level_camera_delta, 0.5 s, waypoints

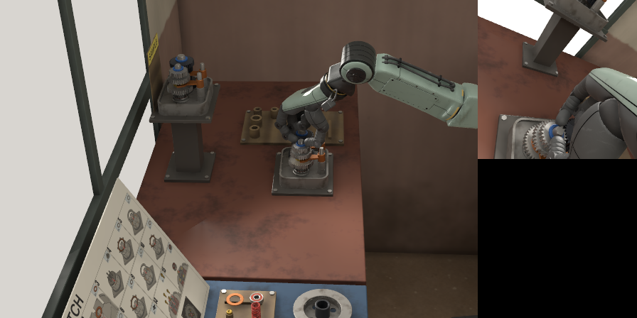R 93 976 1532, -2 100 -1, -81 -1 58, 8, tips 20 36 129, 24 72 131, 8 54 76, -13 51 68. Base. Camera 1079, -3 55 83, 100 5 0

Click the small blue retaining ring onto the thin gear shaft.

R501495500501501499492t505520490i504482490m500500499r500501499 B500500500
